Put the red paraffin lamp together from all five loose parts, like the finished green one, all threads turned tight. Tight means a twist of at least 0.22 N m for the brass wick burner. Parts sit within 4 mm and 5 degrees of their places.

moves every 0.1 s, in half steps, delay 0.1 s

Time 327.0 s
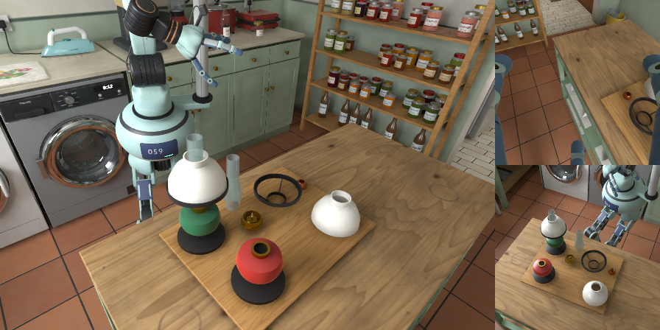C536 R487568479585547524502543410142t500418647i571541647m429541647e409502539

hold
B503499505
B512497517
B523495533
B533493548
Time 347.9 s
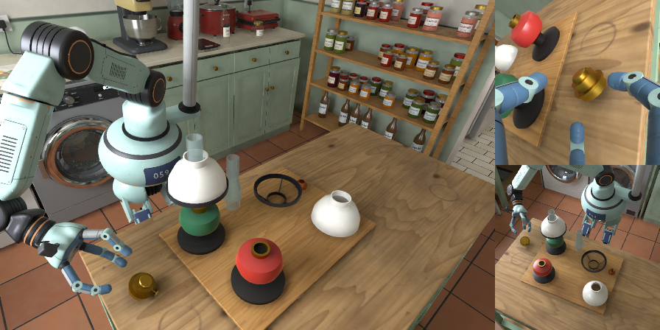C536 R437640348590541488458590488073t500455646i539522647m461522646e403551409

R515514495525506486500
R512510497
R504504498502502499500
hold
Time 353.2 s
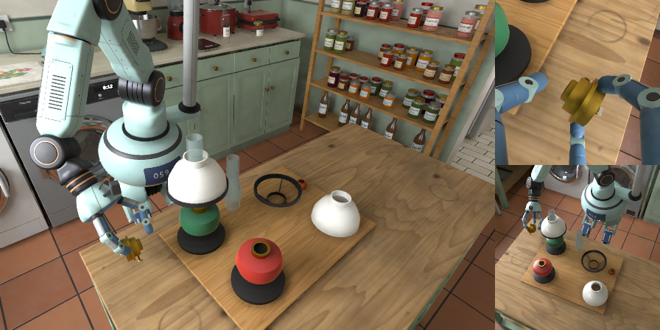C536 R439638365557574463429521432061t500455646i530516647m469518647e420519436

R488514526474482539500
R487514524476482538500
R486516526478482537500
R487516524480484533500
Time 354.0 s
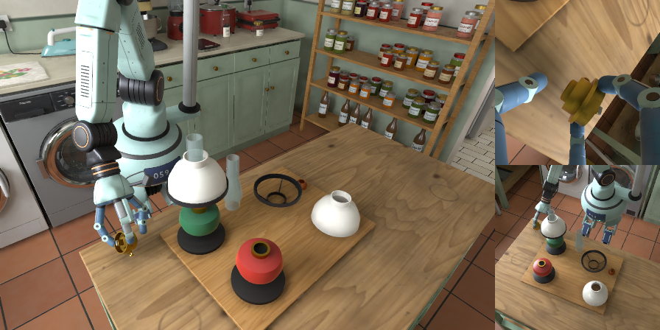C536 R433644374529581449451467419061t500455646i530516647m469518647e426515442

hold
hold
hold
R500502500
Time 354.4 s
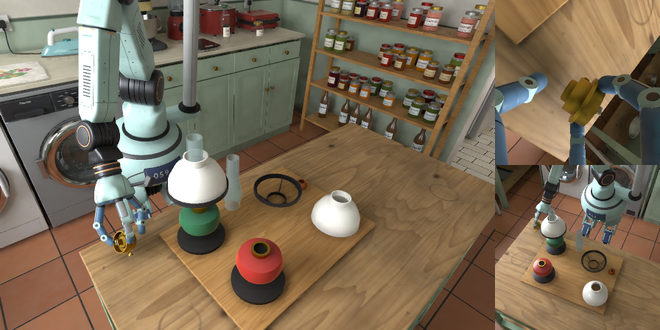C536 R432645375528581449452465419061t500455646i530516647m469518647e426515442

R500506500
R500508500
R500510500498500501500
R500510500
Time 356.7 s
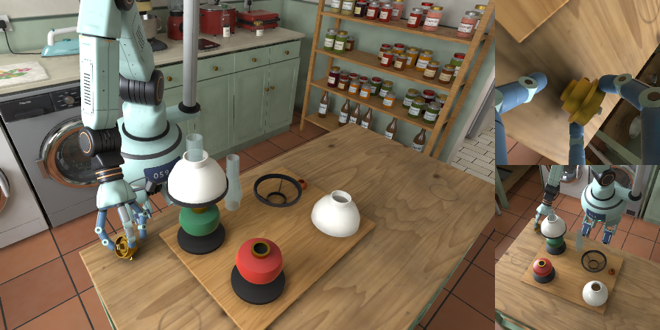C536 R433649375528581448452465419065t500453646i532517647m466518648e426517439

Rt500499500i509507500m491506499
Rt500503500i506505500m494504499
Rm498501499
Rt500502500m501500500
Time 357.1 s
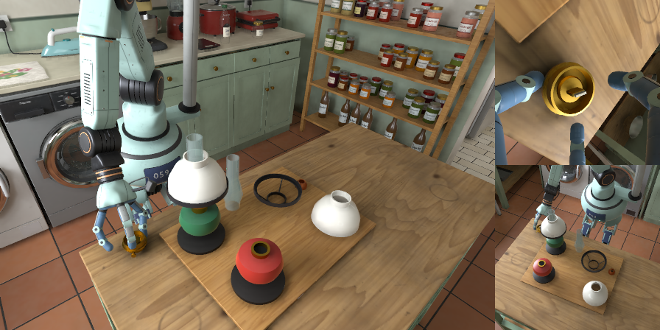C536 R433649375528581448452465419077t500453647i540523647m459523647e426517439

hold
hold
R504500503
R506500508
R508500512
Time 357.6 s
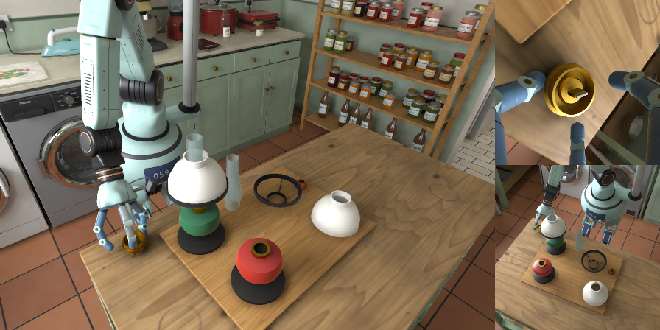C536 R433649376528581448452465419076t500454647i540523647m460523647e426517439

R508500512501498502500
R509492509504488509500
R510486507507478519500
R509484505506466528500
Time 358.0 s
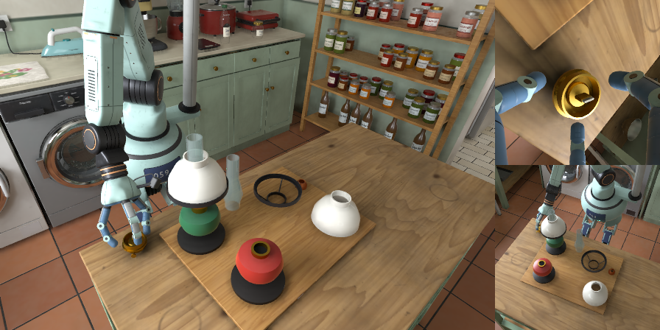C536 R435647378526584453462464415076t500454647i540523647m460523647e427515442

R508484503506460532500
R506488499507460530500
R504494498507462525500
R501498497506464522500
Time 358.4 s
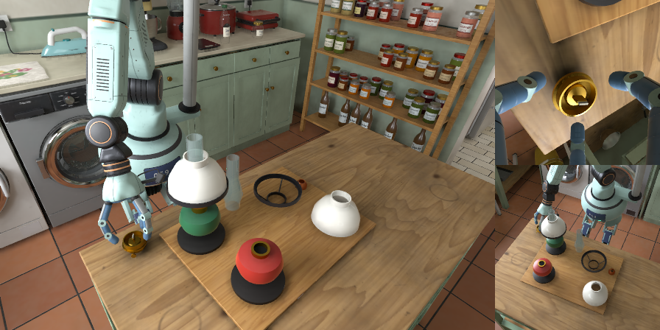C536 R436645378520591464497464407076t500454647i540523647m460523647e429513446

R503498496505464520500
R503500496505462520500
R501502497506458522500
R500506496508452523500
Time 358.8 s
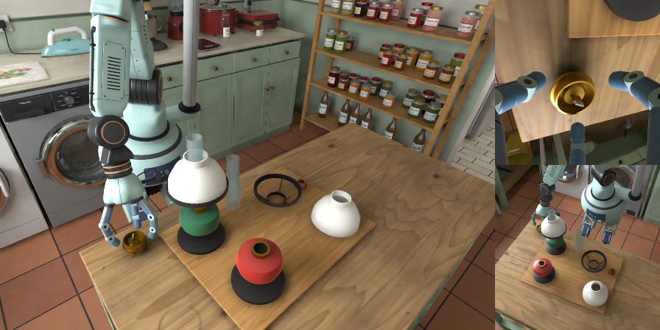C536 R436645378515595473530469410076t500454647i540523647m460523647e430514445

R501506493510448522500
R501506493510444522500
R499508494512444521500
R499508494513442518500
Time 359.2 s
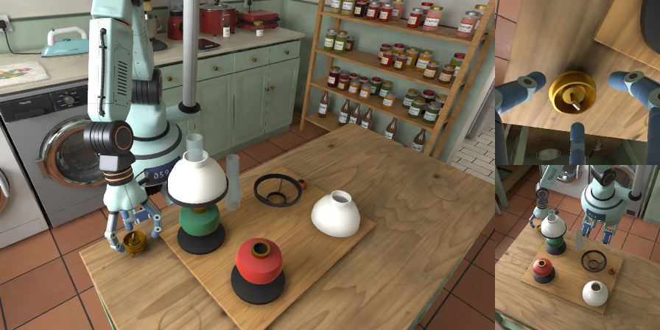C536 R436646377508599485568484429076t500454647i540523647m460523647e431516441

R499506494512440516500
R502504495513442514500
R502504495512444512500
R501502497511456508500
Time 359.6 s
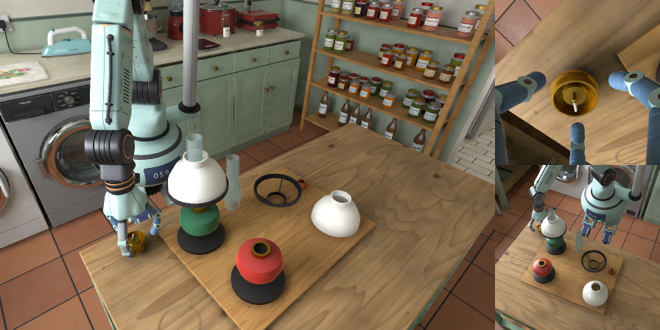C536 R436647376502600497593497464076t500454647i540523647m460523647e433520436

R500500500510468507500
R500500500504484505500
hold
R502500499500500500500
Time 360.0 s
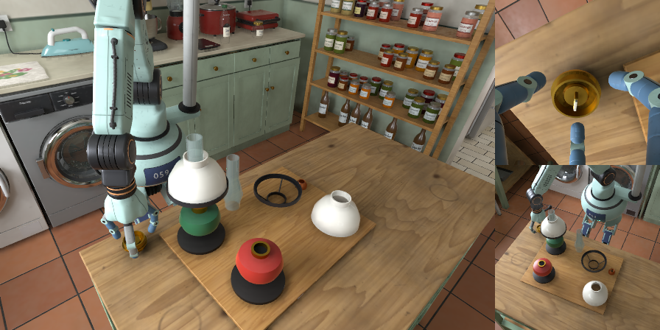C536 R436647376499600501598501479076t500454647i540523647m460523647e433521435

hold
R500500500t500505500i495498500m504497500
R496500502499500498500
Rt500505500i495497500m504497500
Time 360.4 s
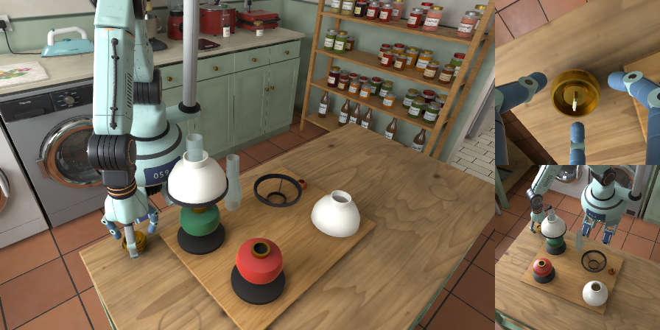C536 R436648376500600501598501479070t500457647i537522647m463521647e433521435

R498500501t500505500i496497500m505498500
Rt500508498i490494497m511494497
Rt500502500i498499500m503499500
hold
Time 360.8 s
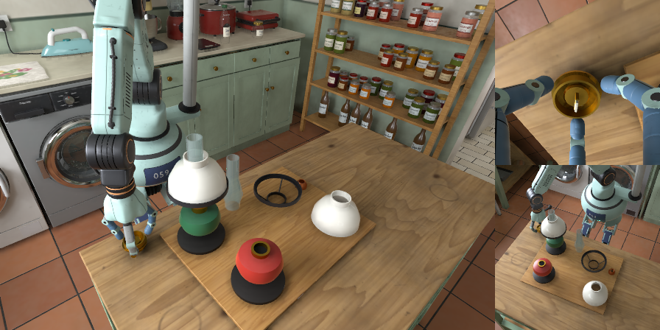C536 R435648376500600501598500479054t500464646i530517646m470517646e433521435

Rt500504501i497498501m503498501
Rt500510500i496498500
Rt500505500i495497500
Rt500499500i496497500m500499500
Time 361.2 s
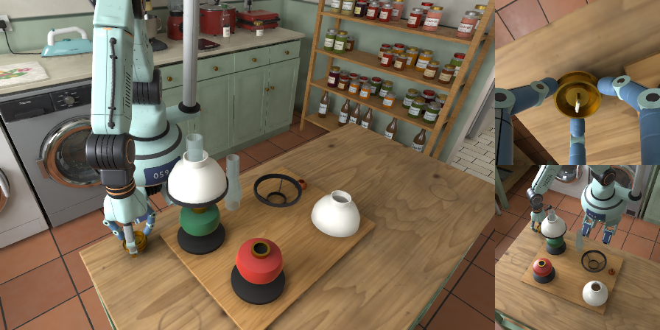C536 R435647376500600501598500479049t500468647i528516647m472517647e433521435

Rt500504499i495497499m505497499
Rt500512496i488493495m514492495
Rt500519493i480489491m522488490
Rt500519493i479488490m522487489
R500498500
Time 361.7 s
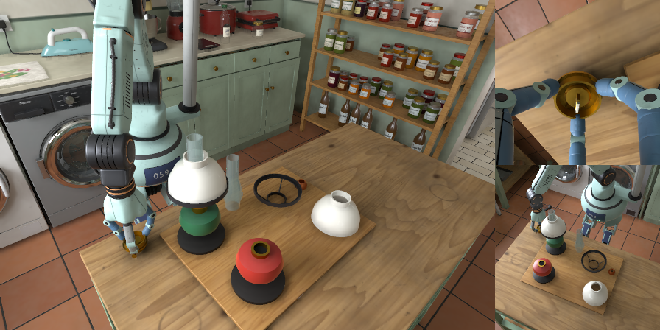C536 R435648376500600501598500479045t500470646i526515646m474516646e433521435

R498494501m521486490
R498488501
R500480500
R500474500
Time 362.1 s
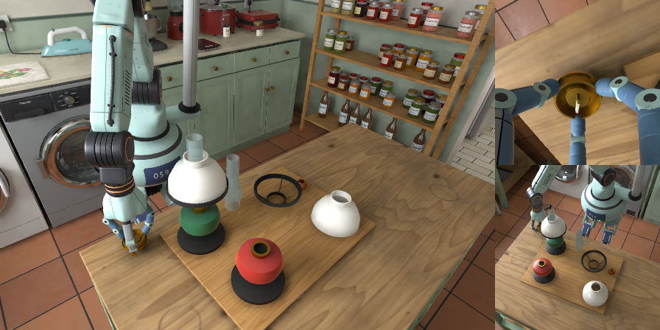C536 R435645376500600501598500479045t500470646i526515646m473516646e433520436

R500468500
R500466500
R500478500
hold
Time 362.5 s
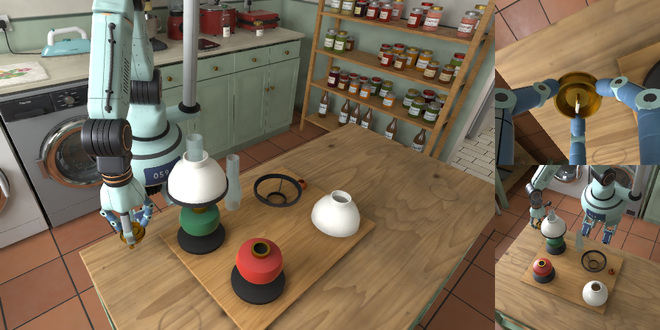C536 R435639376500600501598500479045t500470646i526515646m473516646e432517440

hold
hold
R503478496500490500500
R508456489501476502500
R518450476501456502500m520485490
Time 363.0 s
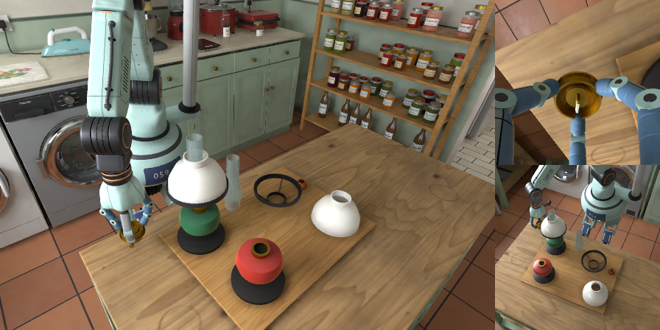C536 R436636375500600501599501484045t500470646i526515646m473516646e432516442

R525456464501440502500
R527460454501432502500
R532464450501432502500
R539462446498432501500
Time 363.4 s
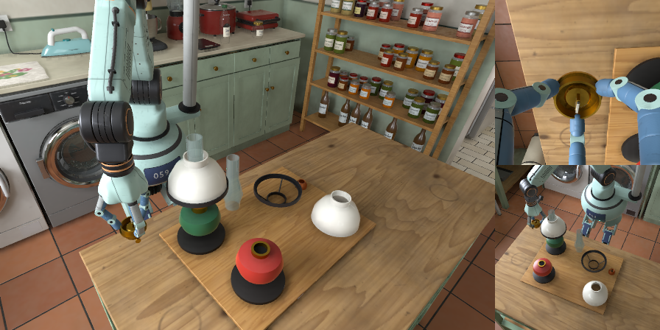C536 R441626367498600502596501529045t500470646i526516646m473515646e434518439

R551458443498430501500
R567458445498430501500
R581458451498432501500
R590466465500438500500
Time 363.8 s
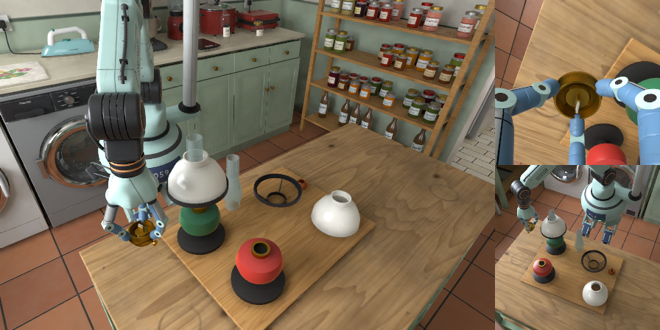C536 R453617355497600500568502573045t500470646i526516646m473515646e439523434

R595474476499442498500
R592482484499448498500
R591486493500452500500
R590492500500456500500
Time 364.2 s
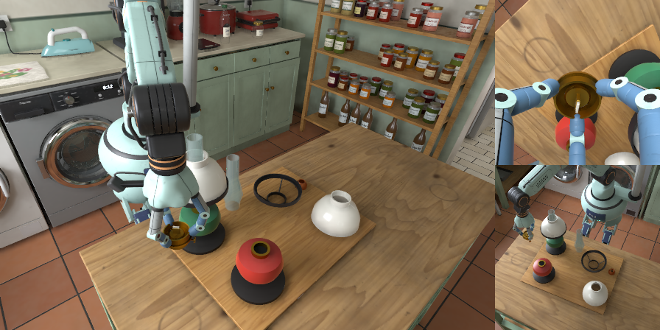C536 R474612350498600499531501595045t500470646i526516646m473515646e447530429

R592496503501456497500
R596500506501454497500i480487490
R596502508502454499500
R591506511502456499500
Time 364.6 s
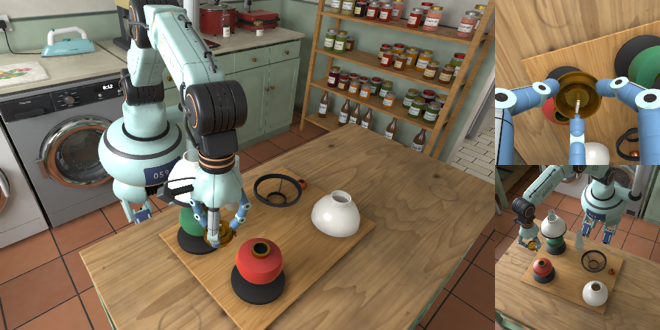C536 R494611350499600500497500600045t500470646i526515646m473515646e456538426

R581512513502460499500
R555518510502472499500
R533522504499484498500
R514516502499492498500
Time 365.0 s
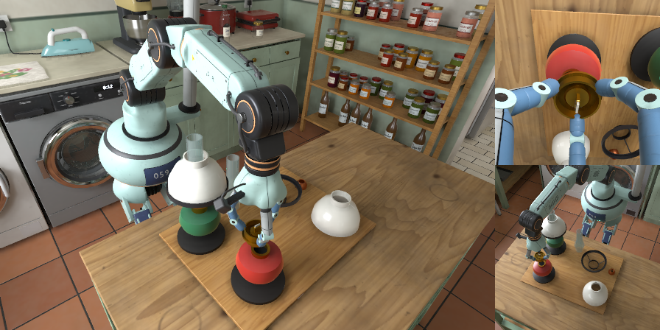C536 R510615352498600501471498596045t500470646i526515646m473515646e463545425

hold
hold
hold
R499500498
R499504498
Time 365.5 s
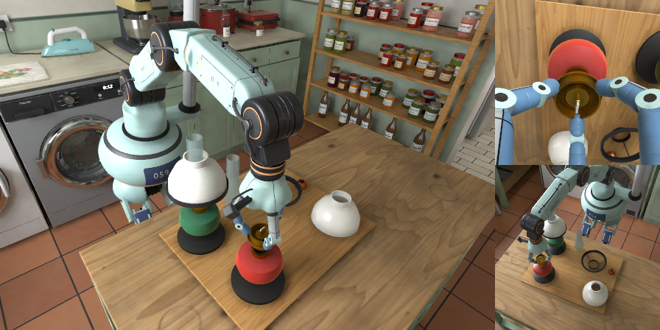C536 R511616353499600501469499595045t500470646i526515646m473515646e463546425

R499508498i481487490
R499510498
R500510500
R500510500
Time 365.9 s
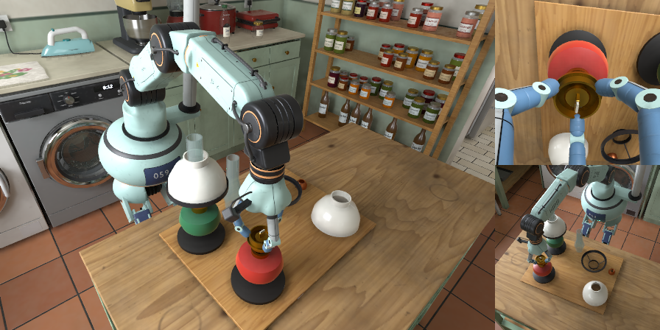C536 R510618352499600501469499595045t500469646i526515646m473515646e463546424

R500508500
hold
R500500500
hold
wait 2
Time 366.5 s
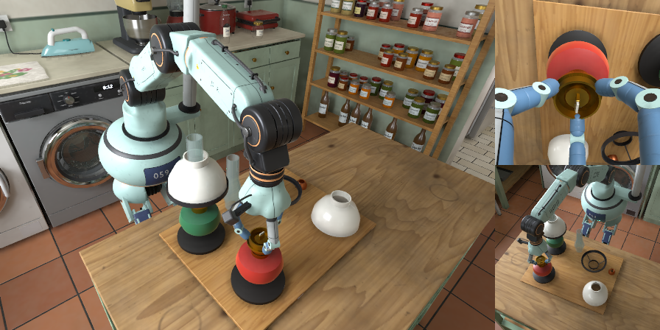C536 R510619352499600501469499595045t500469646i526515646m473515646e463546424

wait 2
R502500499500502500500
R502500499500504500500
hold
R500500500500504500500
R500500500500508500500i480488491m520484490
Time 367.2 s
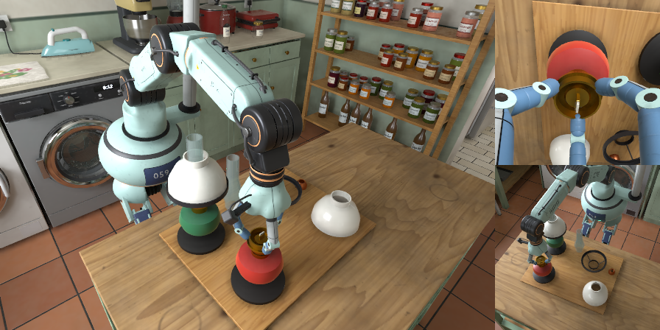C536 R511619352499600501471499596045t500470646i527514646m473516646e463546424

R500500500500518500500
R500500500501554502500
R500500500501588502500
R500500500500604500500
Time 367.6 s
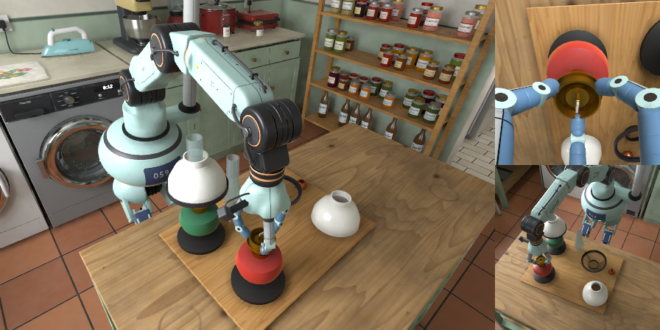C536 R510619352499600501501499600045t500470646i527514646m473516646e464547424

R500500500500606500500
R502500499500606500500
R501500497500608500500i480489491m519483490
R499500498500608500500
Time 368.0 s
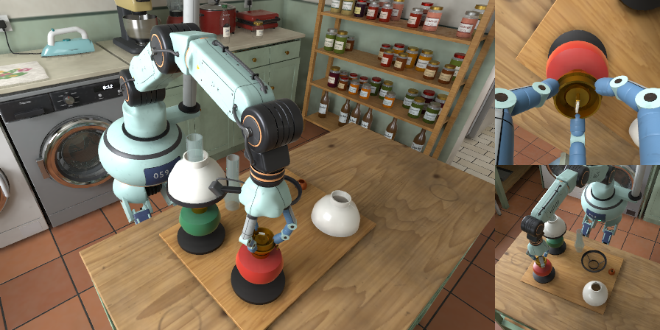C536 R511619352499600501573500569045t500469646i527514646m474516646e464547424

R499500498500606500500
R499500498500606500500
R499500498500606500500
R499500498500606500500
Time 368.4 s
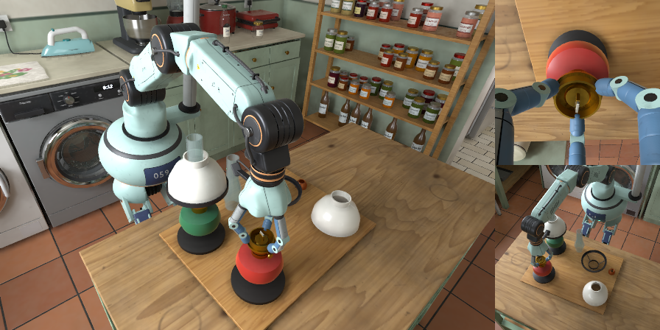C536 R511619352499600501600502494045t500469646i526515646m473515646e464547424

R499500498500606500500
R499500498499606498500
R499500498499608498500
R499500498500606500500
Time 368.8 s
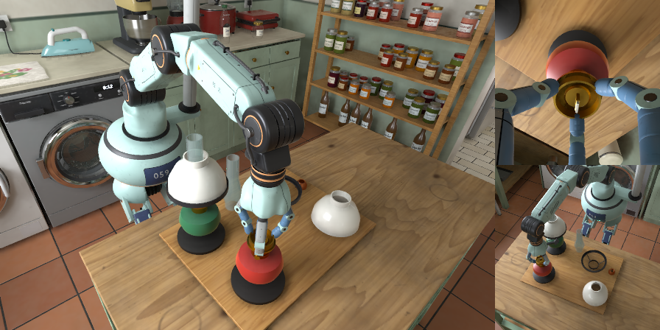C536 R511619352499600501565501424045t500469646i526515646m473515646e464546424

R499500498500608500500
R499500498499608498500
R499500498499606498500
R499500498500608500500
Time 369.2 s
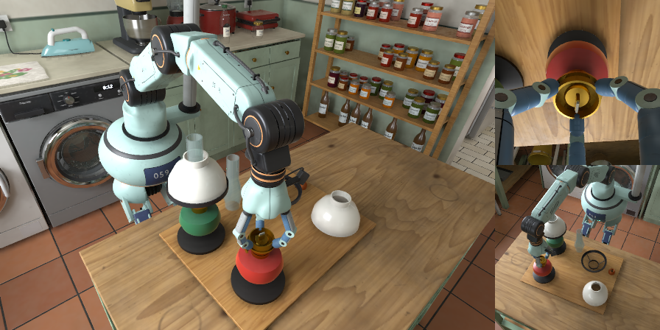C536 R511619352499600501489501401045t500469646i526515646m473515646e464547424

R499500498500606500500
R500500500499608498500
R498500501499606498500
R500500500500606500500
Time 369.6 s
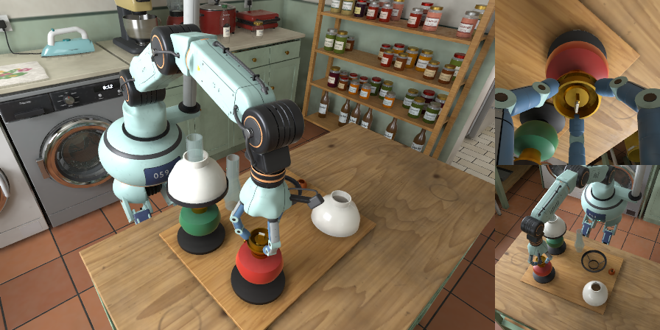C536 R511619352499600501420500440045t500469646i526515646m473515646e464547424

R500500500500606500500
R500500500500606500500
R500500500500606500500
R500500500498608501500
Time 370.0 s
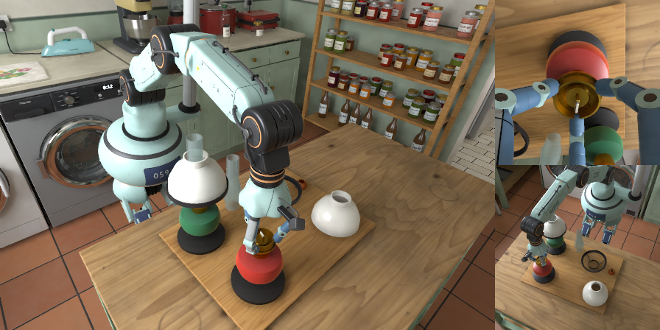C536 R511619352499600502401499517045t500469646i526515646m473515646e464547424

R500500500498598501500
R500500500500564500500
hold
hold
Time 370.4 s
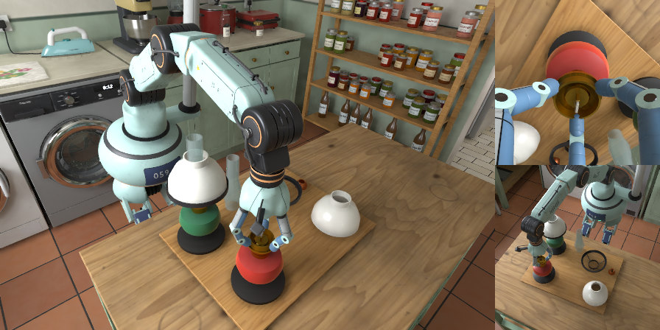C536 R510619352499600501427498568045t500469646i526515646m473515646e464547424

hold
Rt500510497i490494497m510492496
R500500500500498500500t500501500i500499500m501500500
R500500500500496500500t500498500i502501500m498501500
R500502500500488500500t500496500i503502500m497502500
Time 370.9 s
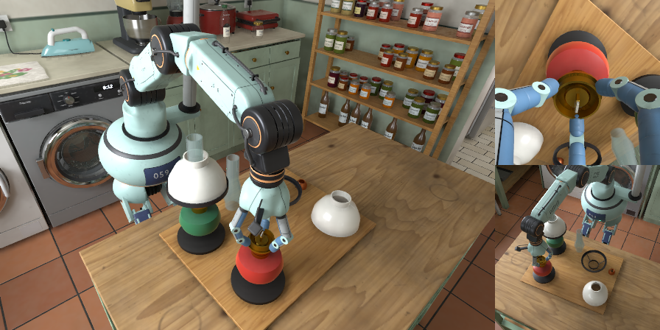C536 R510619352499600501426498567048t500468647i527516646m472516646e464547424

R500502500500450500500i503501500m497501500
R500500500500410500500m498501500
R500500500498394501500t500499500i502501500m499501500
R500500500498392501500t500499500
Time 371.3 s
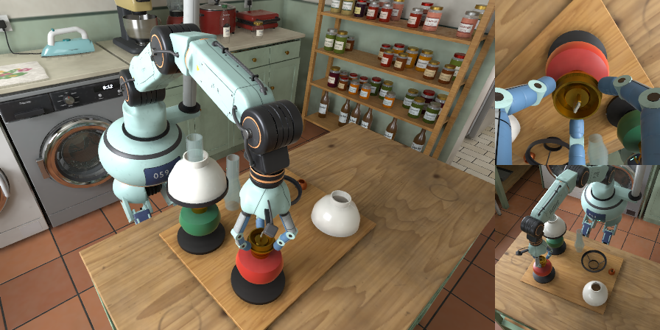C536 R510619352499600501404499526054t500465647i530517646m469517646e464546424

R500500500500390500500m500501500
R500500500500390500500i501501500
R500500500500392500500
R500498500501390502500
